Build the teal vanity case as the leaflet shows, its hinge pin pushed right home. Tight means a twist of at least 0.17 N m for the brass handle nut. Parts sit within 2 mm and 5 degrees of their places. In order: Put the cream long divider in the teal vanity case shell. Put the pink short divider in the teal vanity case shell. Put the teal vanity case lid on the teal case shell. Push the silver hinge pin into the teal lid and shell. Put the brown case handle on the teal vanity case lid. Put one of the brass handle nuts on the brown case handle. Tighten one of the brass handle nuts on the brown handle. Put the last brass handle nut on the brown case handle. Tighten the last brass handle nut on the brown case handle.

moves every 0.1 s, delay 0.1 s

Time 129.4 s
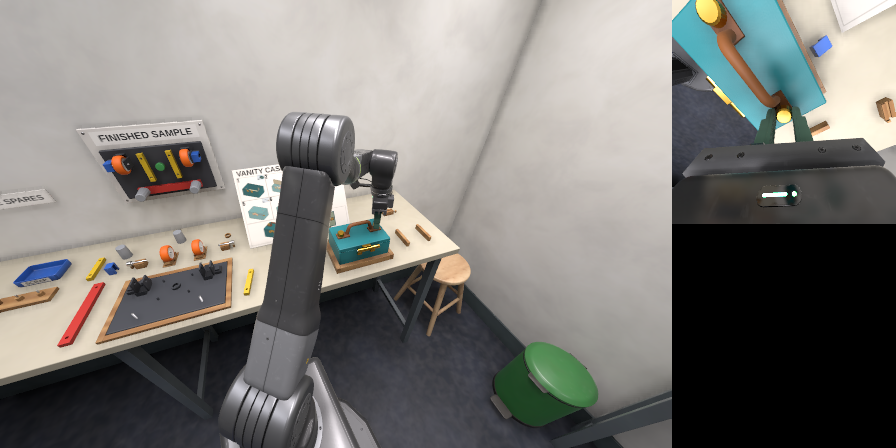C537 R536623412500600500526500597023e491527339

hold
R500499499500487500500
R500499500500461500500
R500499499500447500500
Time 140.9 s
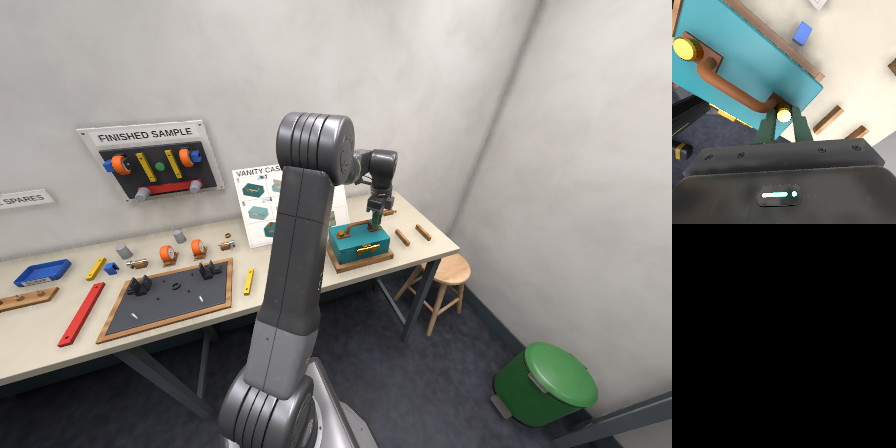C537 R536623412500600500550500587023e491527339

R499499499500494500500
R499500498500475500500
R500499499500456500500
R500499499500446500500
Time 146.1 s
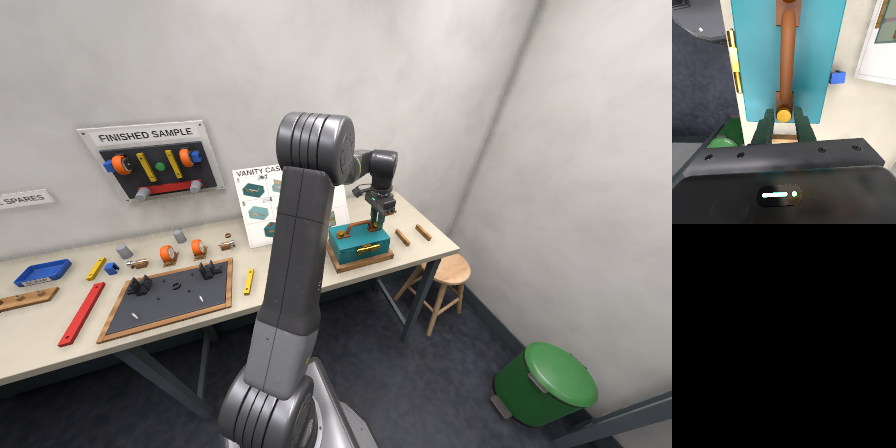C537 R536623412500600500448500586028e491527339

R500499498500448500486
R500499499500468500500
R500499499500493500500
R499500499500522500500
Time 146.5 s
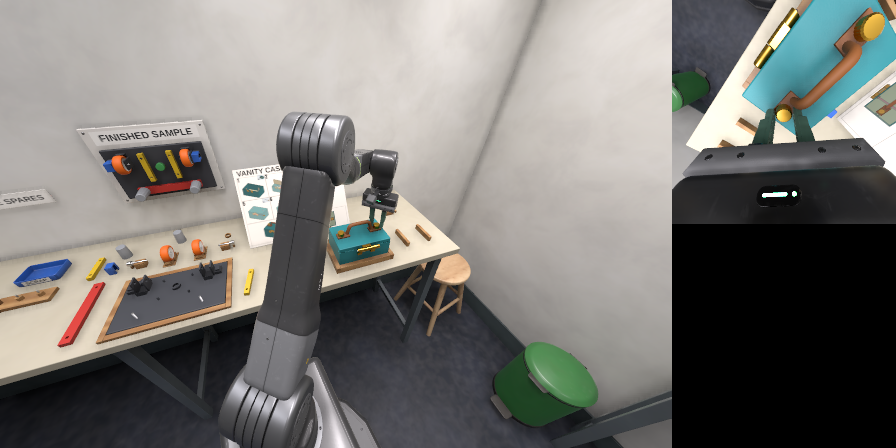C537 R536623412500600500409500542023e491527339

R499500499500544500500
R499500499500554500500
R499500499500556500500
R499500499500556500500
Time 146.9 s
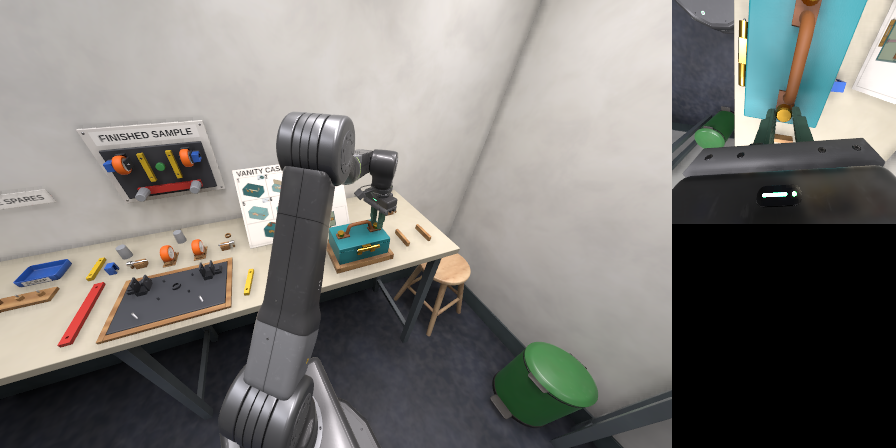C537 R536623412500600500452500588023e491527339

R499499499500556500500
R499499499500556500500
R499499499500552500510
R499499499500532500505
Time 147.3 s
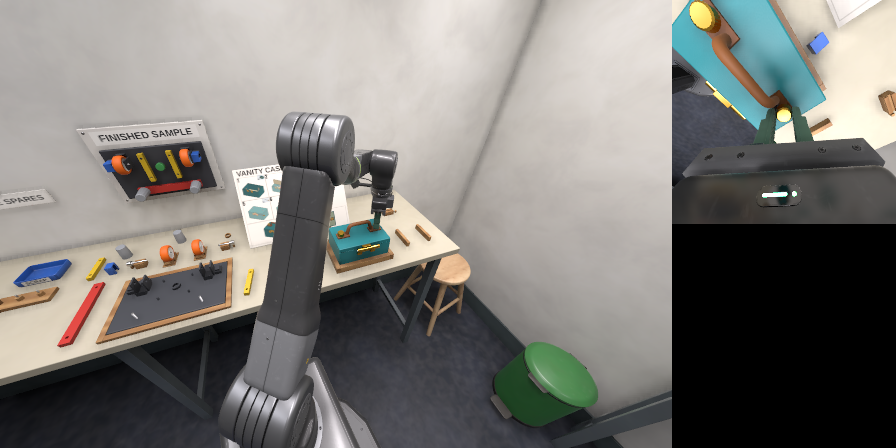C537 R536623412500600500532500595023e491527339

R499499499500507500500
R499499499500478500500
R499499499500456500500
R500499499500446500500
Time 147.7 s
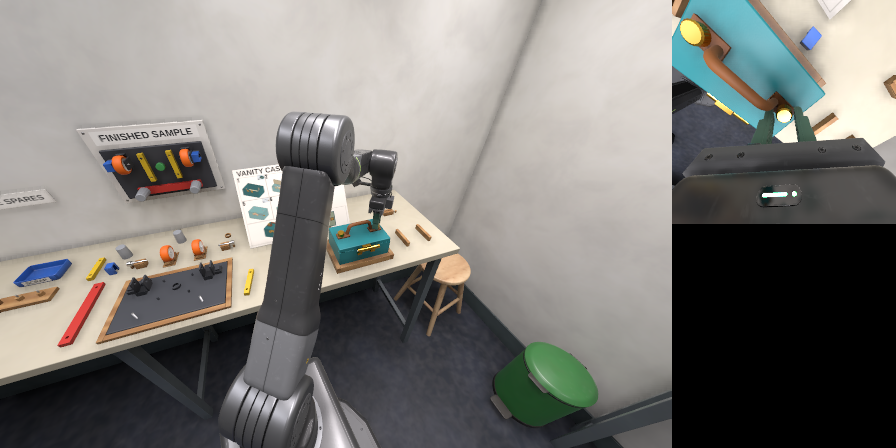C537 R536623412500600500528500596028e491527339

R500499498500444500500
R500499498500444500500
R499499499500445500500
R499499499500445500500
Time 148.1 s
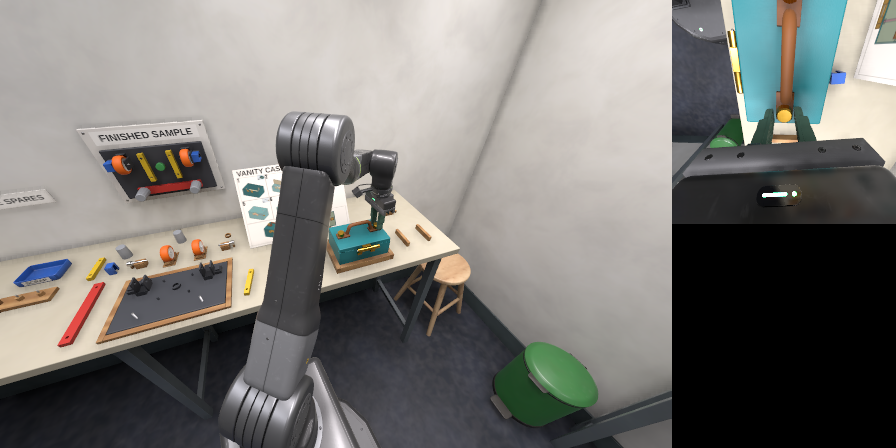C537 R536623411500600500448500585028e491527338

R500500499500448500486
R500499499500467500500
R500499499500493500500
R499499499500522500500
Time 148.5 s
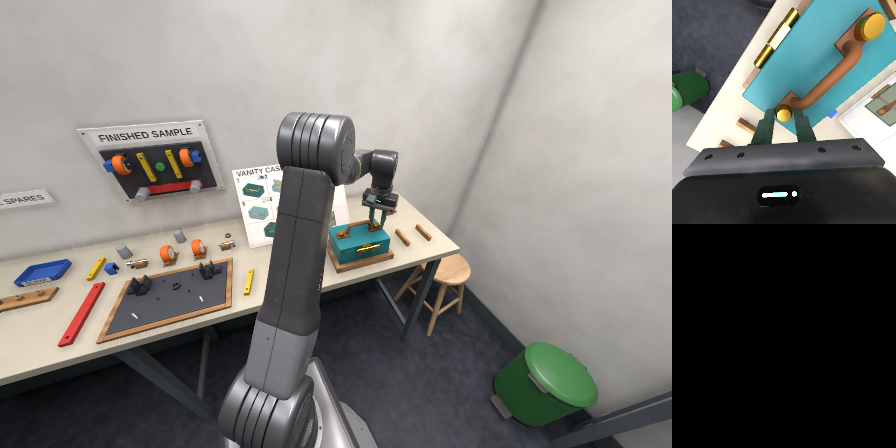C537 R536623412500600500409500542028e491527339

R499500499500544500500
R499500499500554500500
R499500499500556500500
R499499499500556500500
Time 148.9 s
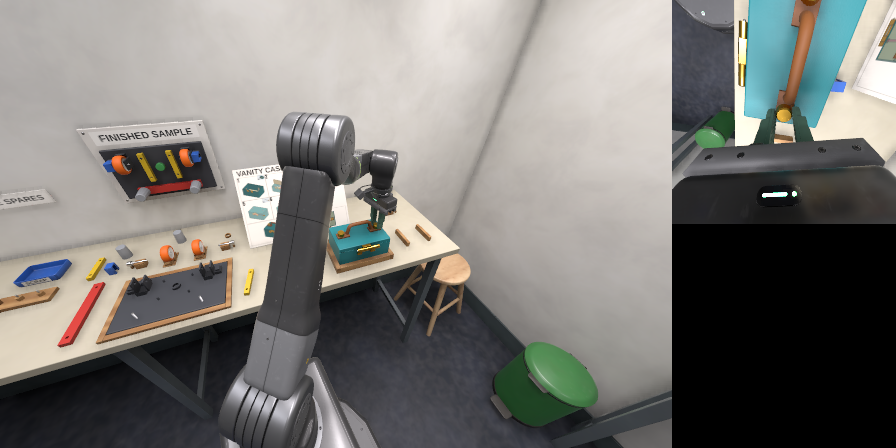C537 R536623412500600500452500588023e491527339

R499499498500555500500
R499499498500555500500
R499499499500552500500
R499499499500533500500
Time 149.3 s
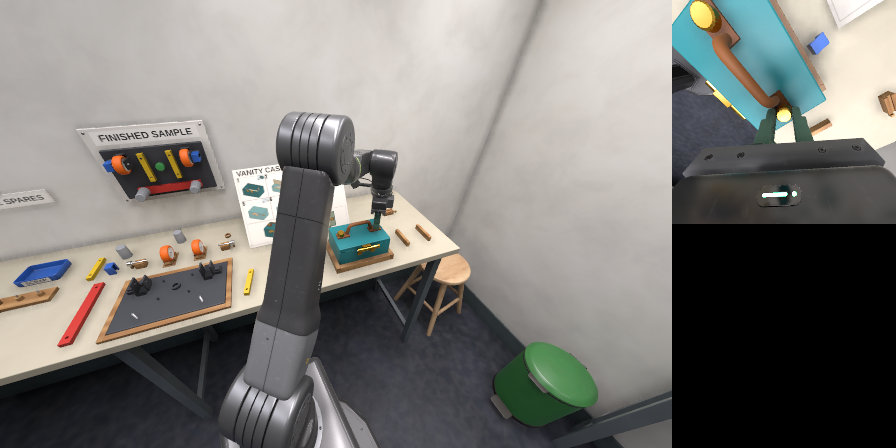C537 R536623412500600500531500595023e491527338

R499499499500512500500
hold
hold
R499499499500500500510
R499499499500495500505
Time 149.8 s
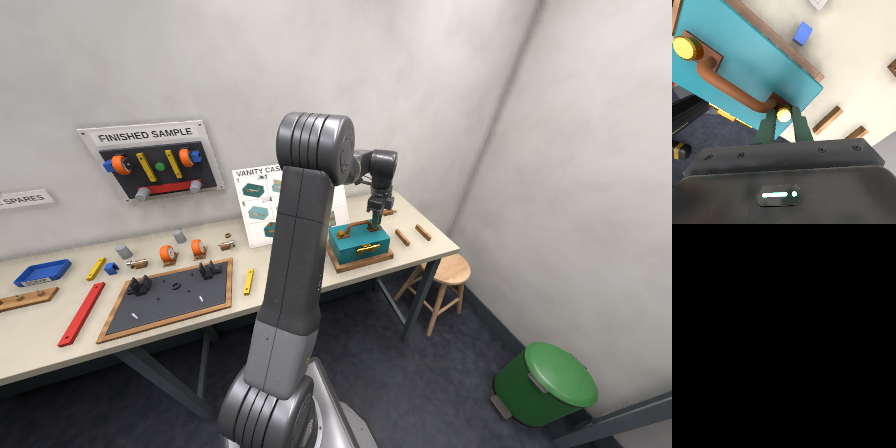C537 R536623412500600500549500587023e491527339

R499499499500476500500
R499499498500456500500
R500499498500447500500
R500499499500445500500
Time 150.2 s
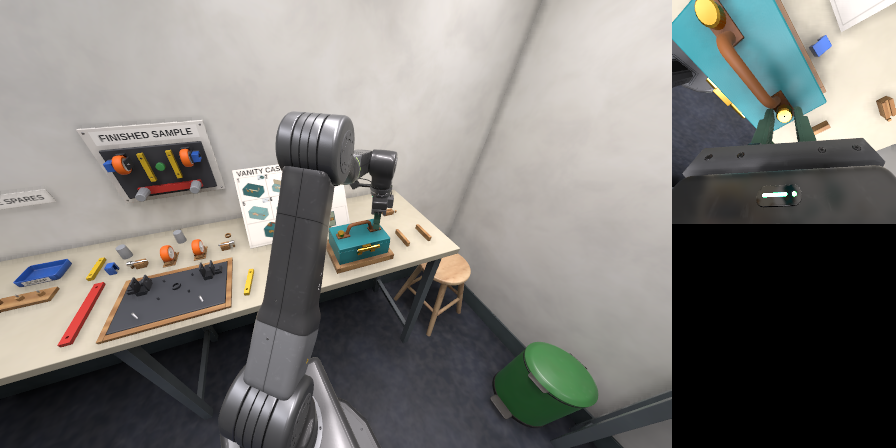C537 R536623411500600500508500600028e491527339

R500499499500444500500
R499499499500444500500
R500499499500444500500
R500499499500448500486
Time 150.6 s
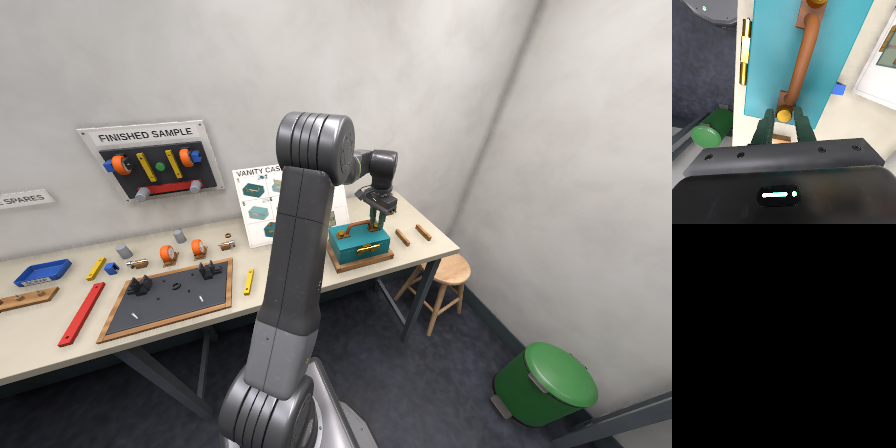C537 R536623412500600500432500573028e491527338

R500500499500468500500
R499500499500493500500
R499499499500522500500
R499499499500544500500
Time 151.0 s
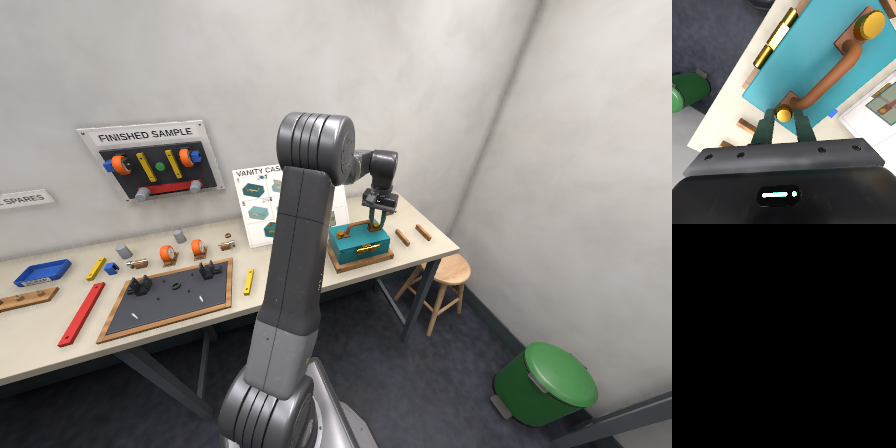C537 R536623412500600500412500548024e491527339

R499499499500553500500
R499499499500555500500
R499499498500556500500
R499499498500556500500
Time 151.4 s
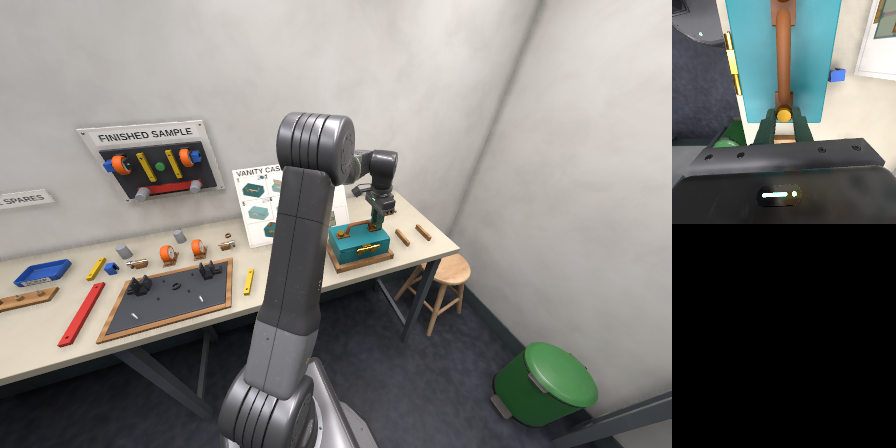C537 R536623412500600500461500592023e491527339

R499498498500556500500
R499498499500552500510
R499499499500532500505
R499499498500507500500
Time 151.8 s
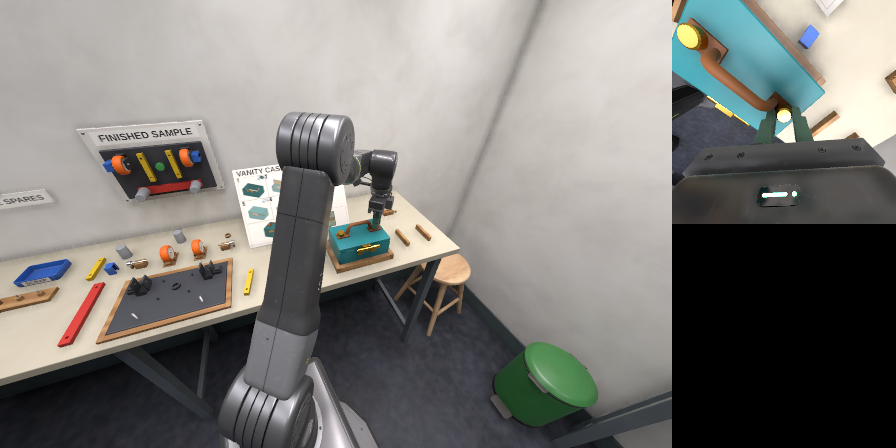C537 R536623412500600500540500592023e491527339

R499499498500478500500
R500499499500456500500
R500499499500446500500
R500499499500445500500
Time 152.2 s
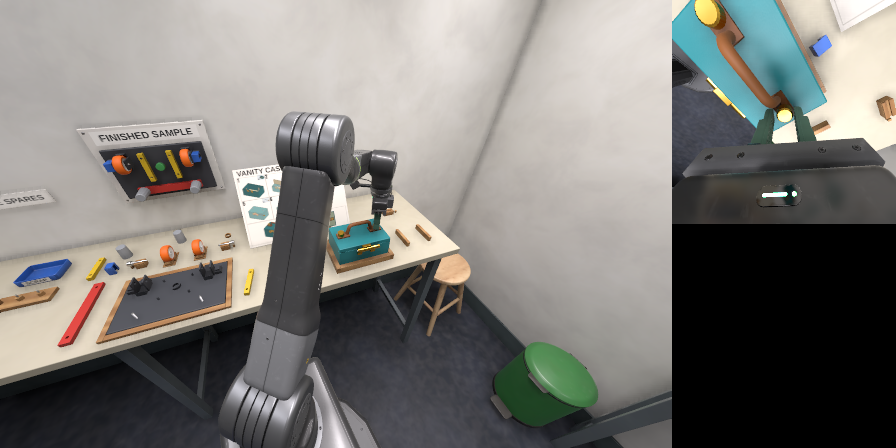C537 R536623412500600500507500600028e491527339

R500499499500445500500
R500499499500444500500
R499499499500444500500
R499499499500448500486
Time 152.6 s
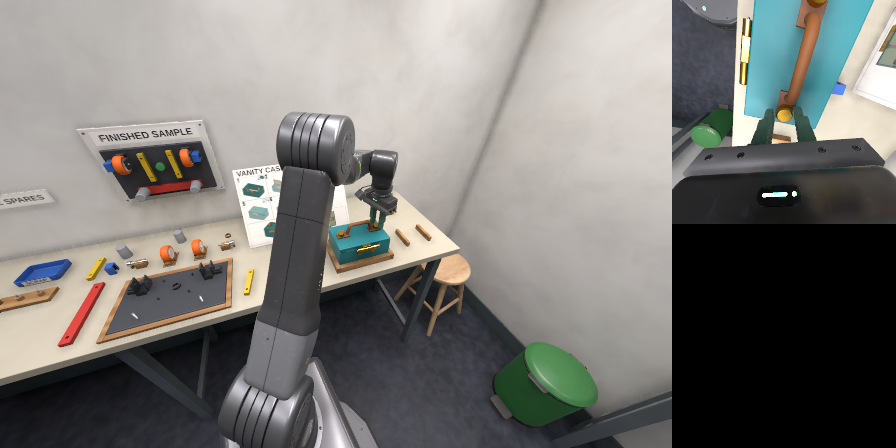C537 R536623412500600500432500573028e491527339

R499499499500468500500
R500499499500493500500
R499500498500522500500
R499500498500544500500
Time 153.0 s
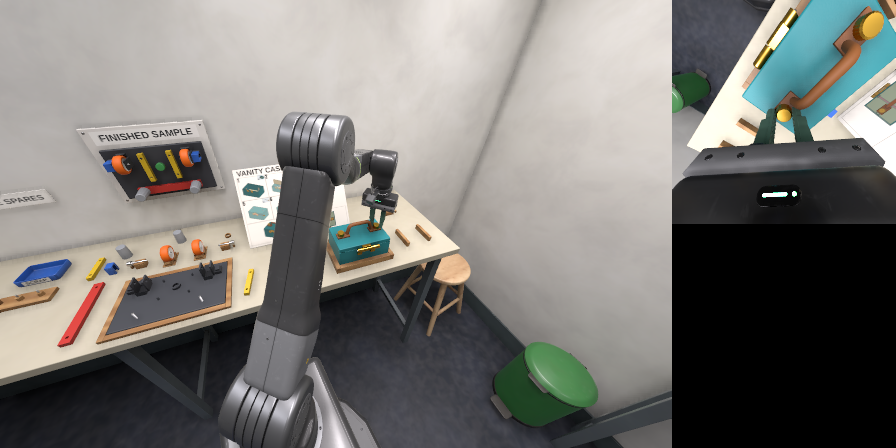C537 R536623412500600500412500547023e491527339

R499500498500554500500
R500500498500556500500
R500500498500556500500
R499499498500556500500
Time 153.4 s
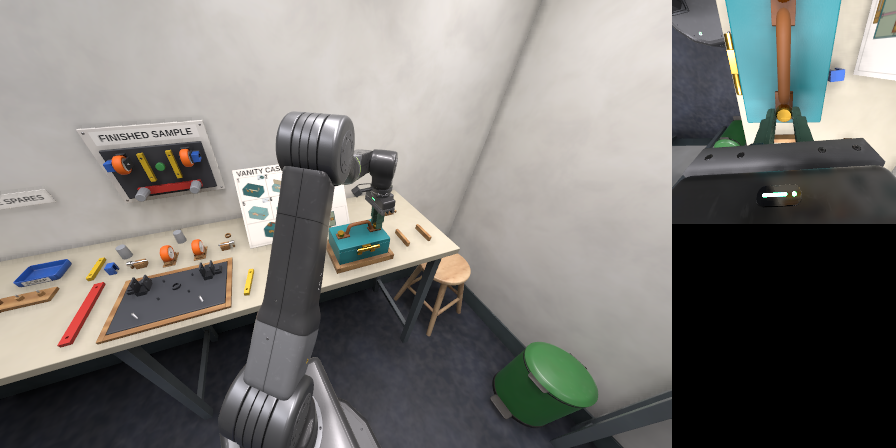C537 R536623412500600500471500596023e491527338

R499499499500556500500
R499499499500552500500
R499499499500533500500
hold
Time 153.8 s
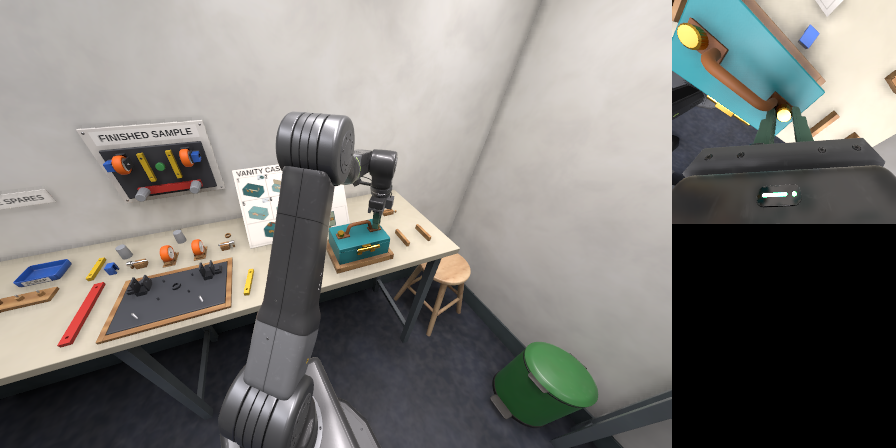C537 R536623412501600500546500589023e491527339

R499499498500502500500
hold
hold
R499499498500499500510
R499499499500495500505
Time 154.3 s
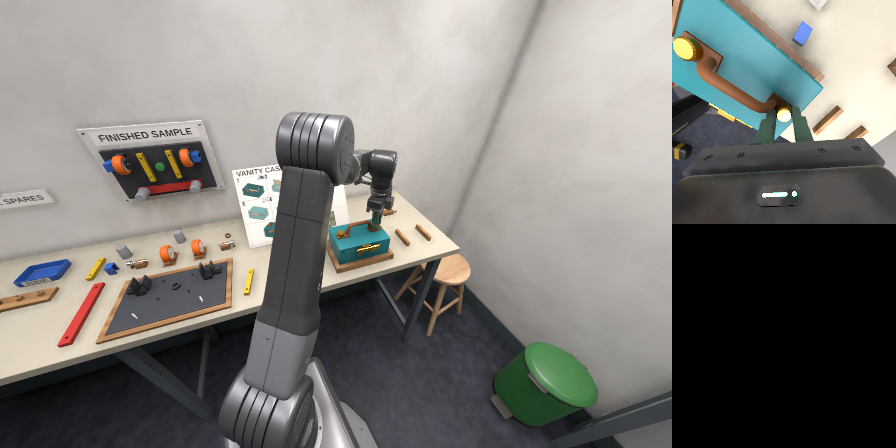C537 R536623412501600500550500587023e491527338

R499499499500476500500
R499499499500456500500
R500499499500446500500
R500499499500444500500
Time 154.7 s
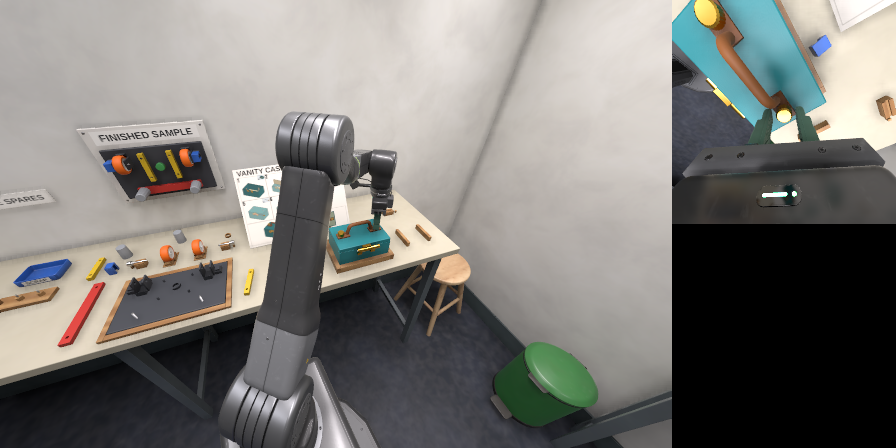C537 R536623412501600500508500600033e491527339

R500499499500444500500
R500499498500445500500
R500499498500445500500
R499499499500448500486
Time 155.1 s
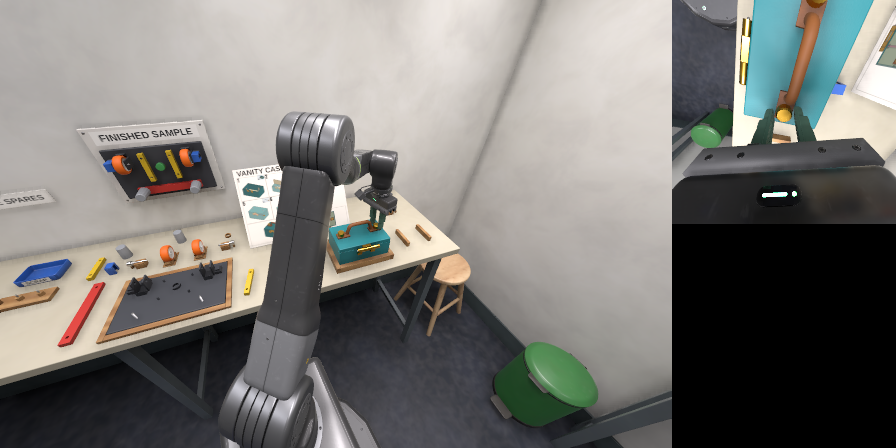C537 R536623411500600500432500573028e491527338

R499499499500467500500
R499500499500492500500
R499500499500522500500
R499500499500544500500
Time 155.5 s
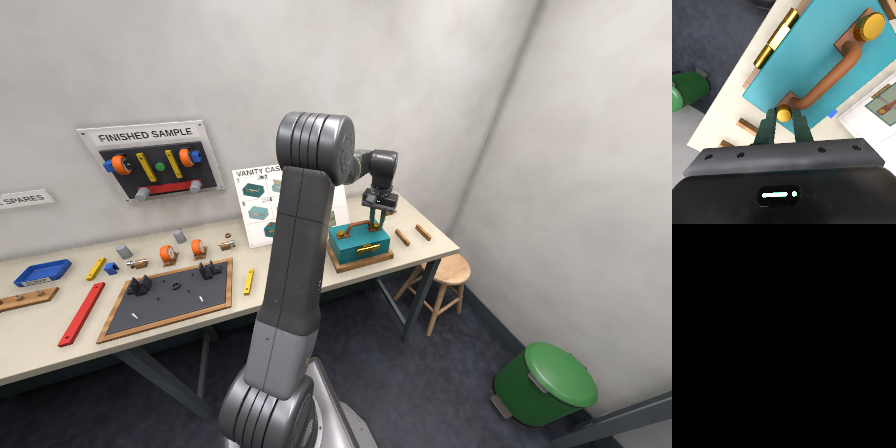C537 R536623412500600500412500547023e491527338

R499499499500554500500
R499499499500556500500
R499499499500556500500
R499499499500556500500
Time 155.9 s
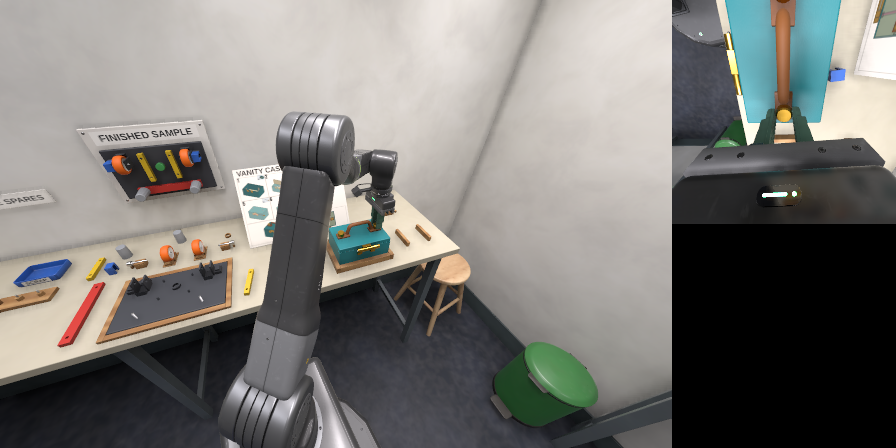C537 R536623412500600500471500596023e491527338

R499499499500556500500
R499499499500552500510
R499499499500532500505
R499499498500507500500
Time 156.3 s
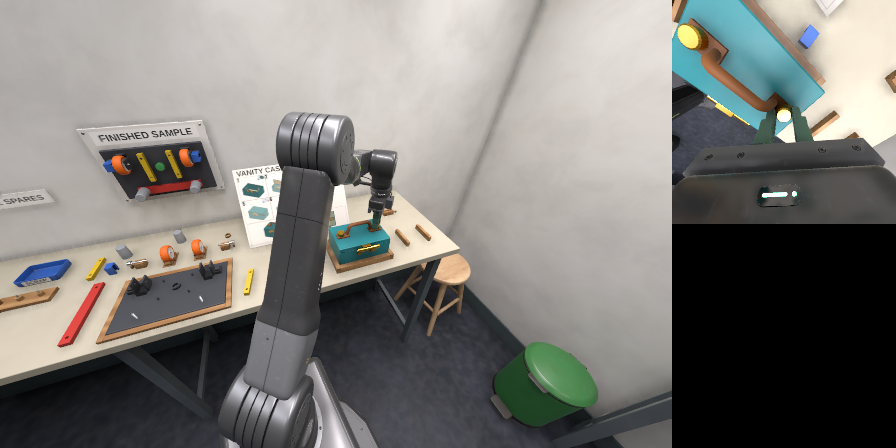C537 R536623412500600500546500589023e491527339

R499499498500478500500
R499499499500456500500
R500499499500446500500
R500500499500444500500
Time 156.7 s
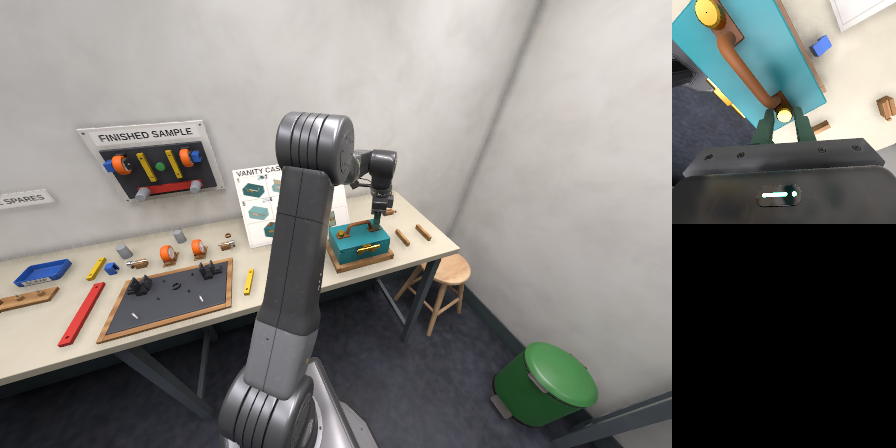C537 R536623412501600500508500600028e491527339

R500499499500444500500
R500499499500445500500
R500499499500445500500
R499499499500448500486
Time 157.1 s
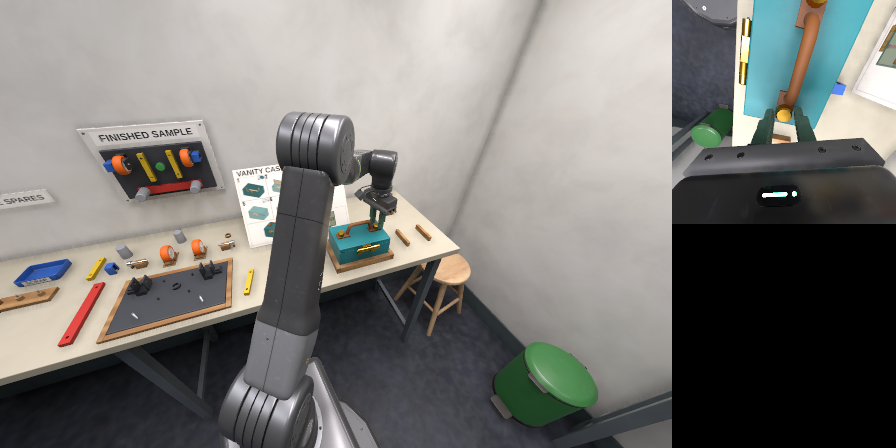C537 R536623412500600500432500573028e491527339

R499499499500467500500
R499499499500493500500
R499499498500522500500
R500499498500544500500
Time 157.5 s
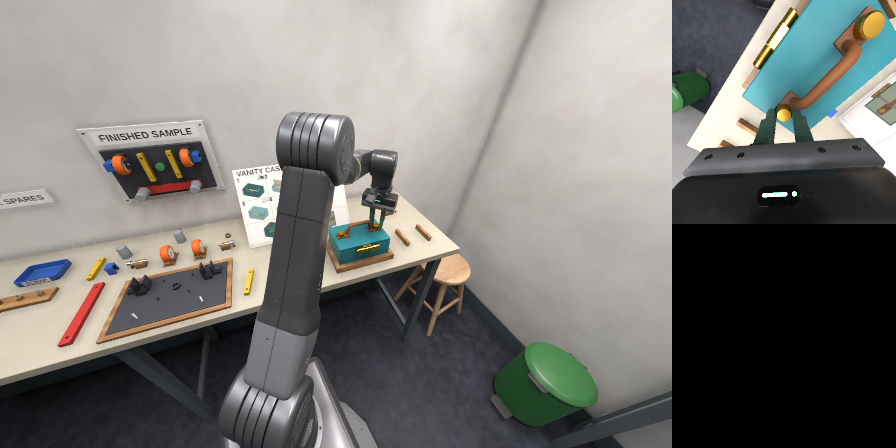C537 R536623412500600500412500547023e491527339

R500499498500554500500
R500499498500556500500
R499499498500556500500
R499499499500556500500
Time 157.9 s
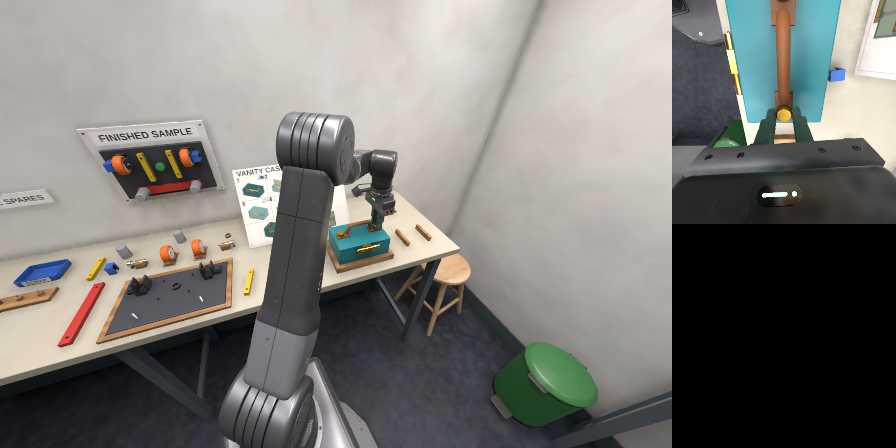C537 R536623412500600500471500596023e491527338

R499499499500556500500
R499499499500552500500
R499499499500533500500
hold
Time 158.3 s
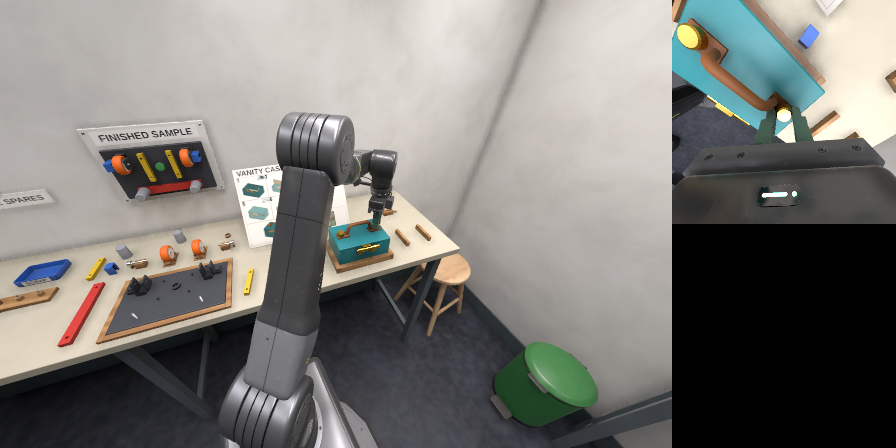C537 R536623412500600500546500589023e491527339

hold
hold
R499499499500500500510
R499499499500495500505
R499499499500476500500
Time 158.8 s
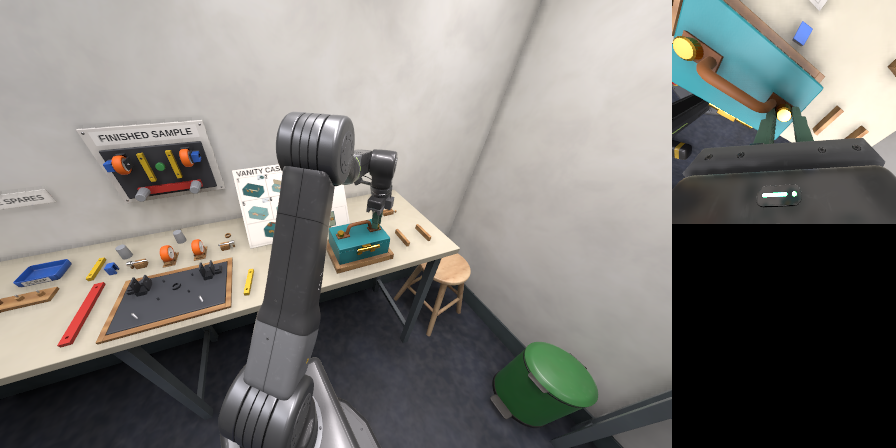C537 R536623412501600500550500587023e491527339

R499499498500456500500
R500499498500446500500
R500499499500445500500
R500499499500445500500
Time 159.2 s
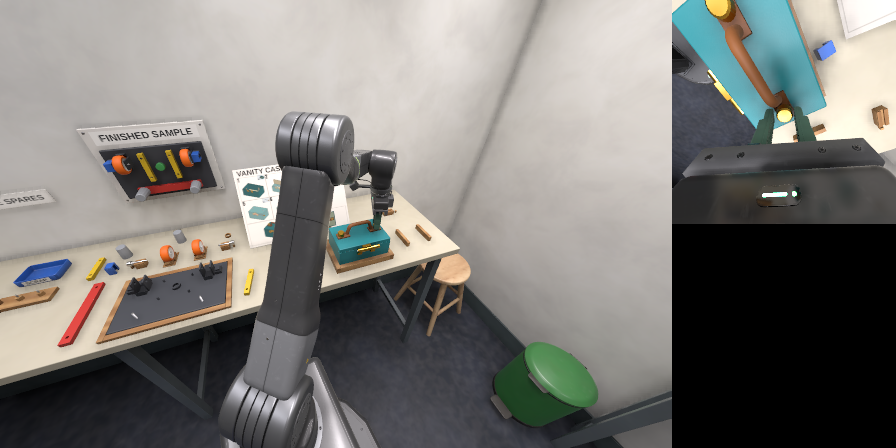C537 R536623411501600500497500600028e491527339

R500499499500444500500
R500499499500444500500
R499499499500448500486
R499499499500468500500
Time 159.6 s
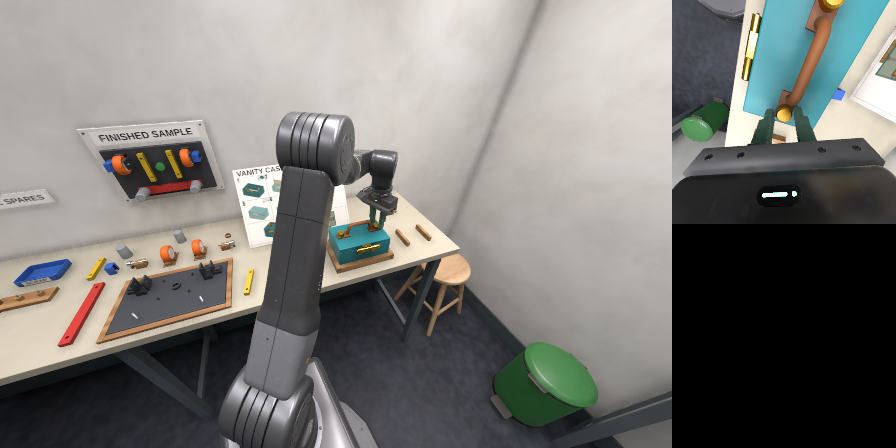C537 R536623412500600500425500566028e491527338

R499499499500493500500
R499500498500522500500
R499500498500544500500
R499500498500554500500
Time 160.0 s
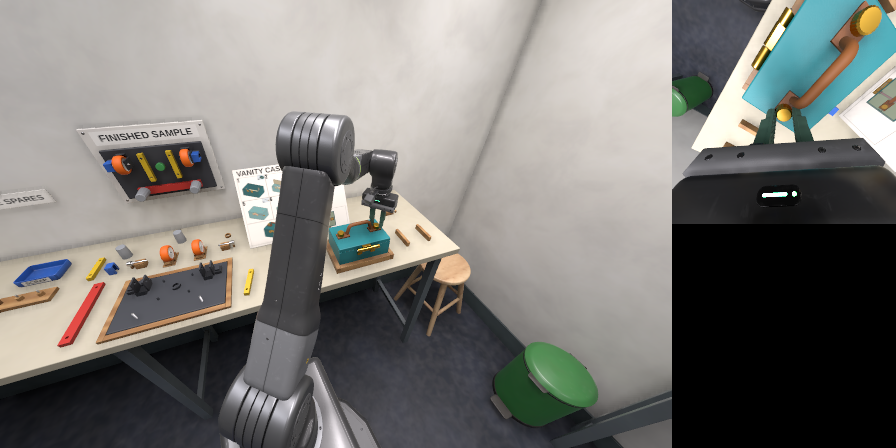C537 R536623412500600500416500554023e491527338

R499500498500556500500
R499500498500556501500
R499500498500556501500
R499500498500556500500
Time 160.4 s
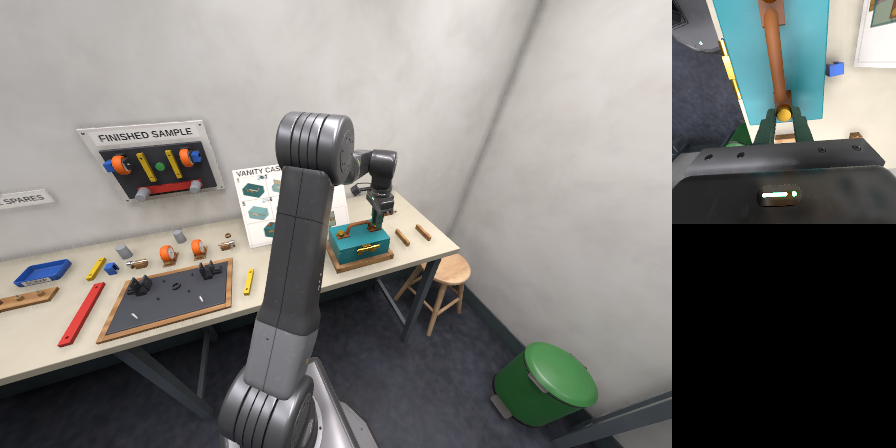C537 R536623412501600500481500598023e491527338

R499500498500553500510
R500499499500533500504
R500499499500508500500
R499500499500481500500
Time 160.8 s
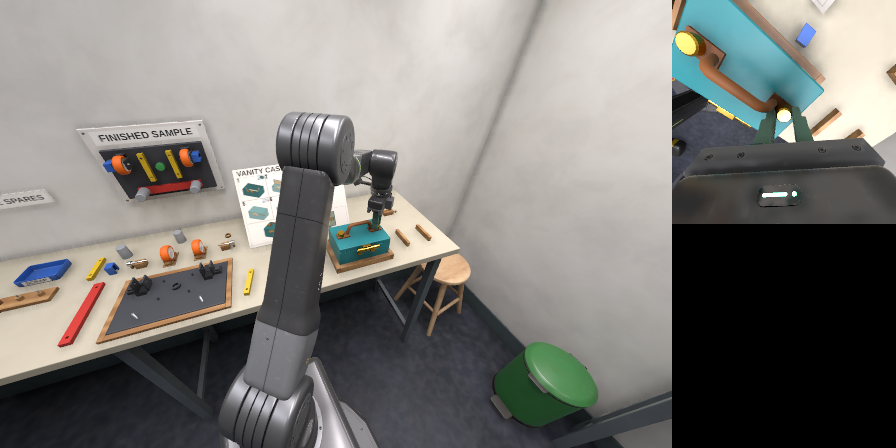C537 R536623412500600500547500588023e491527339

R499501499500461500500
R500501499500451500500
R500501499500449500500
R500500499500450500500
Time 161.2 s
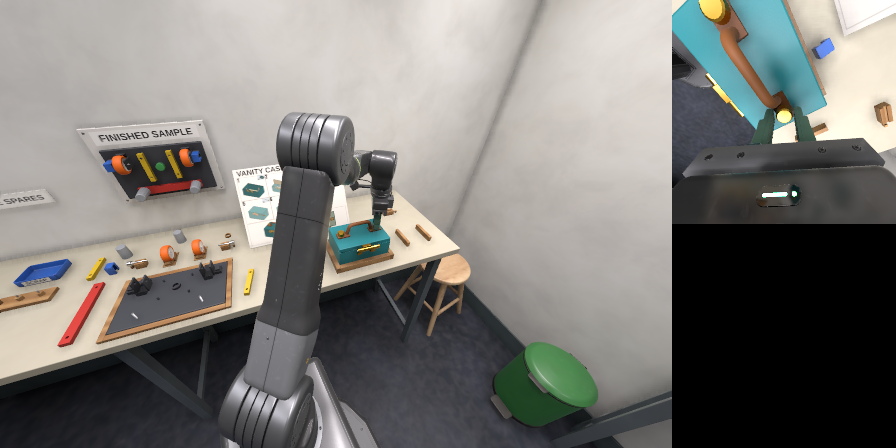C537 R536623412500600500502500600028e491528339

R500500499500450500500
R500501499500450500500
R499501498500453500472
R499500498500471500500
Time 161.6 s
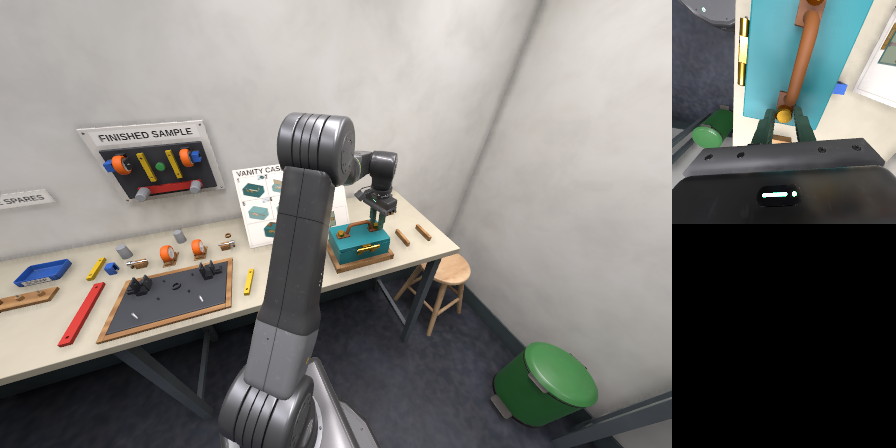C537 R536624412500600500434500575028e492528339

R499499499500494500500
R500499499500522500500
R500499499500544500500
R499499499500554500500
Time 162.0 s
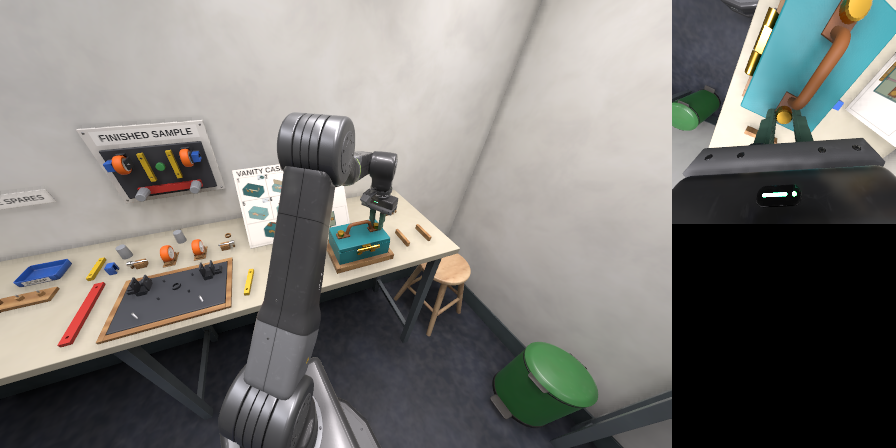C537 R536624412500600500420500560023e492528339

R499499499500552500500
R499499499500533500500
R500499499500513500500
hold
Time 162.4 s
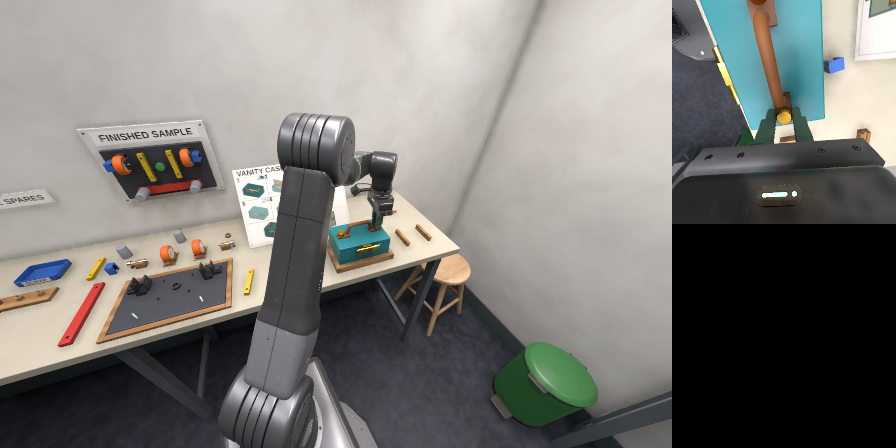C537 R536624412500600500482500598023e492528339

hold
R500499499500514500500
R500499499500527500500
R499499499500533499500
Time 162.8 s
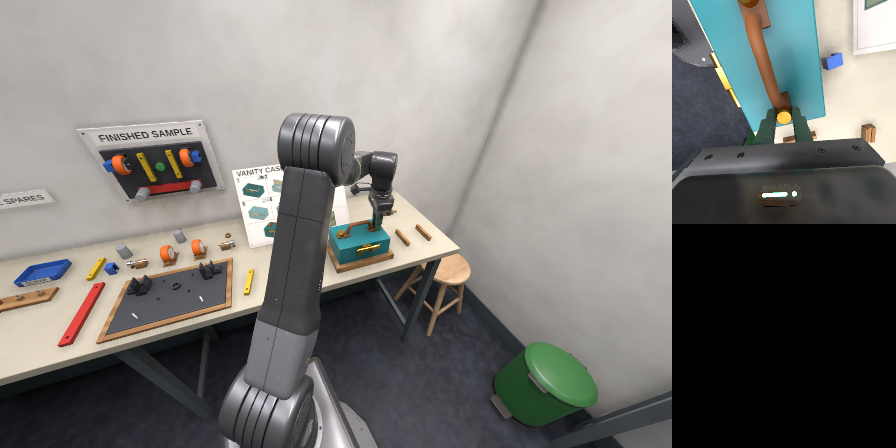C537 R536624412500600500492500600023e492528339

R499499499500531499500
R499499499500520500500
hold
hold
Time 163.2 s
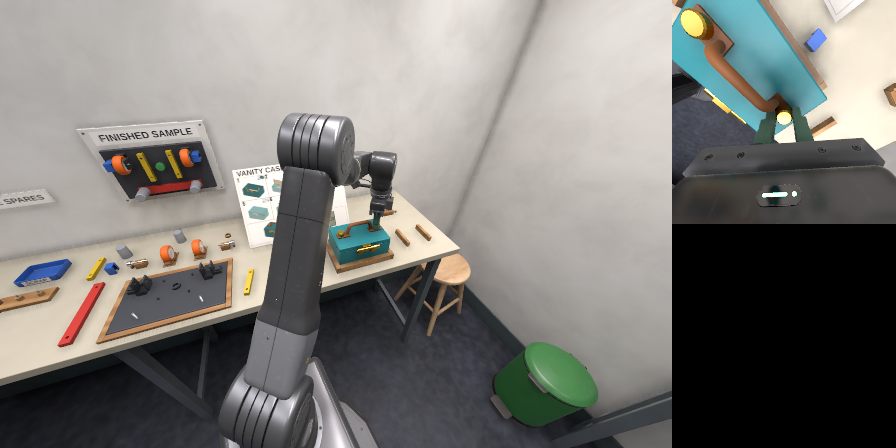C537 R536624412500600500530500595024e492528339

hold
R500499498501500500510
R500499498501495500505
R500500498500476500500
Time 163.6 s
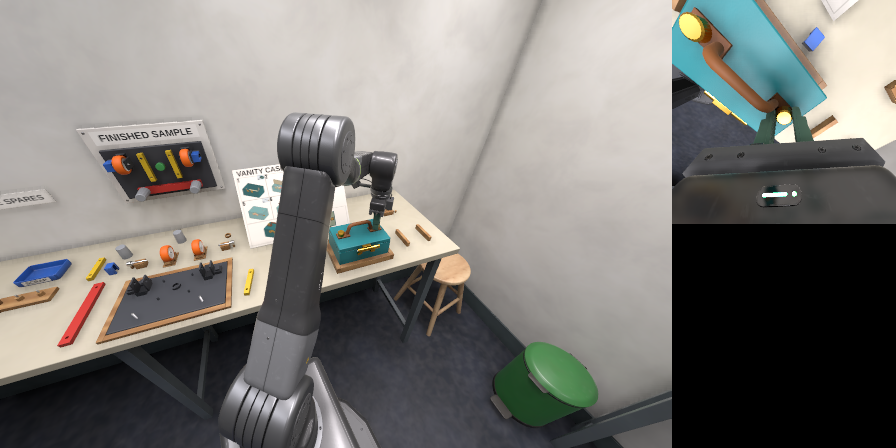C537 R536624412500600500532500595023e492528339

R500499499500456500500
R499499499500446500500
R499499499500444499500
R499499499500444500500
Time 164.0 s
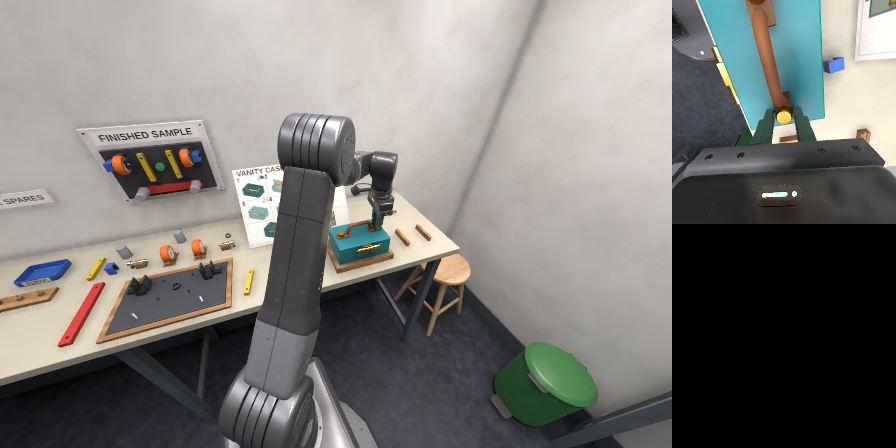C537 R536624411500600500469500595028e492528339

R499499499500448500472
R500499499500467500500
R499499499500490500500
R500499499500512500500
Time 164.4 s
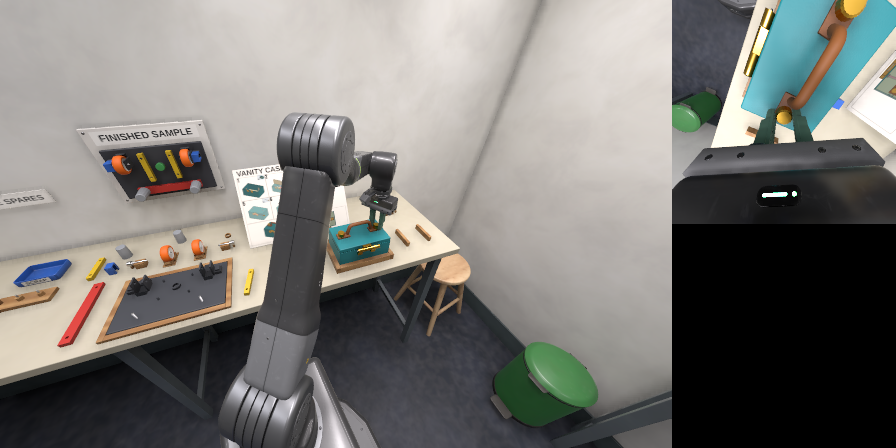C537 R536624412500600500421500561023e492528339

R500499499500526500500
R499499499501532500500
R499499499501533500500
R499499499500533500500
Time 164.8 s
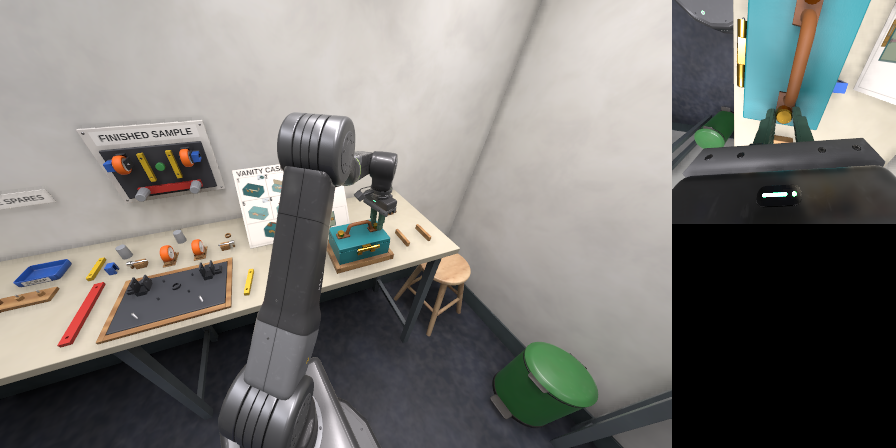C537 R536624412500600500448500586024e491528339

R500499499500533500500
R500500499500533500500
R499500499500534500500
R499499499500533500500
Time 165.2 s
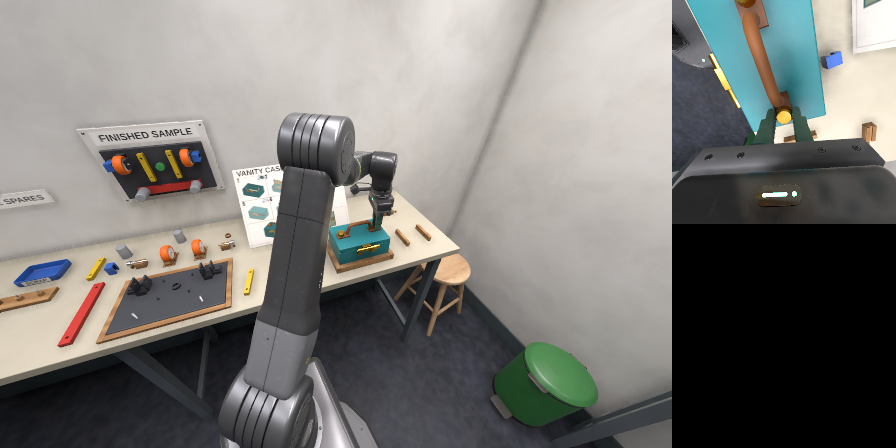C537 R536624412500600500494500600023e492528339

R499499499500531500500
R500499499500520500500
hold
hold
